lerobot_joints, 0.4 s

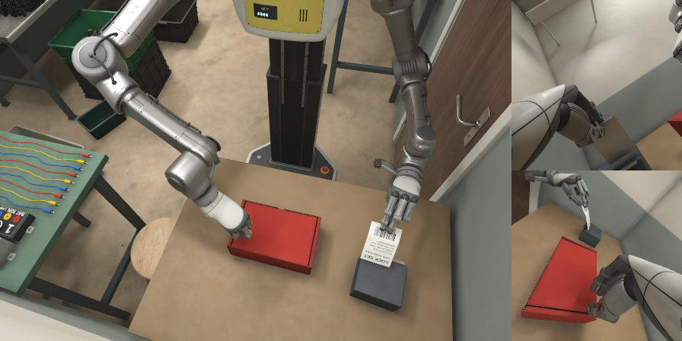R joints 68 37 -88 95 71 -34 5, 633 -1 993, -1 -2 -100, 33 94 -3, 22, tips 15 32 134, 25 69 136, 7 69 135, -11 43 71. L joints -18 24 10 113 118 -13 -90, 543 382 1016, 86 -13 -49, -48 7 -87, 0, tips 17 -43 133, 25 -55 135, 6 -55 135, -11 -47 60. Torso joints 921. Base. Camera 925 203 1808, -49 -21 -84, -28 96 -7
{"right_j1.pos": 67.8, "right_j2.pos": 37.4, "right_j3.pos": -87.6, "right_j4.pos": 94.7, "right_j5.pos": 70.6, "right_j6.pos": -34.2, "right_j7.pos": 4.9, "right_grip.pos": 21, "right_thumb_x.pos": 15.4, "right_thumb_y.pos": 31.6, "right_thumb_z.pos": 134.4, "right_index_x.pos": 25.2, "right_index_y.pos": 69.4, "right_index_z.pos": 135.8, "right_middle_x.pos": 6.8, "right_middle_y.pos": 69.4, "right_middle_z.pos": 135.1, "right_ring_x.pos": -10.8, "right_ring_y.pos": 43.2, "right_ring_z.pos": 71.5, "left_j1.pos": -17.9, "left_j2.pos": 23.6, "left_j3.pos": 9.7, "left_j4.pos": 113.0, "left_j5.pos": 118.2, "left_j6.pos": -12.8, "left_j7.pos": -90.1, "left_grip.pos": 0, "left_thumb_x.pos": 17.3, "left_thumb_y.pos": -42.5, "left_thumb_z.pos": 133.2, "left_index_x.pos": 25.4, "left_index_y.pos": -55.1, "left_index_z.pos": 135.3, "left_middle_x.pos": 6.3, "left_middle_y.pos": -54.8, "left_middle_z.pos": 134.8, "left_ring_x.pos": -10.9, "left_ring_y.pos": -46.8, "left_ring_z.pos": 60.1, "t1.pos": 920.9, "forward.pos": 0.0, "left.pos": 0.0, "turn_left.pos": 0.0}

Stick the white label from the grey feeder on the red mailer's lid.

{"right_j1.pos": 67.8, "right_j2.pos": 37.3, "right_j3.pos": -87.6, "right_j4.pos": 94.7, "right_j5.pos": 70.5, "right_j6.pos": -34.2, "right_j7.pos": 5.0, "right_grip.pos": 21, "right_thumb_x.pos": 15.6, "right_thumb_y.pos": 31.2, "right_thumb_z.pos": 134.5, "right_index_x.pos": 25.4, "right_index_y.pos": 70.2, "right_index_z.pos": 135.2, "right_middle_x.pos": 6.8, "right_middle_y.pos": 69.4, "right_middle_z.pos": 135.8, "right_ring_x.pos": -10.8, "right_ring_y.pos": 43.0, "right_ring_z.pos": 71.6, "left_j1.pos": -16.6, "left_j2.pos": 25.9, "left_j3.pos": -6.7, "left_j4.pos": 120.2, "left_j5.pos": 114.6, "left_j6.pos": 6.6, "left_j7.pos": -92.1, "left_grip.pos": 0, "left_thumb_x.pos": 15.8, "left_thumb_y.pos": -51.0, "left_thumb_z.pos": 130.2, "left_index_x.pos": 24.3, "left_index_y.pos": -51.0, "left_index_z.pos": 133.2, "left_middle_x.pos": 6.0, "left_middle_y.pos": -51.5, "left_middle_z.pos": 132.9, "left_ring_x.pos": -10.9, "left_ring_y.pos": -46.3, "left_ring_z.pos": 60.5, "t1.pos": 921.2, "forward.pos": 0.1, "left.pos": 0.0, "turn_left.pos": 0.0}
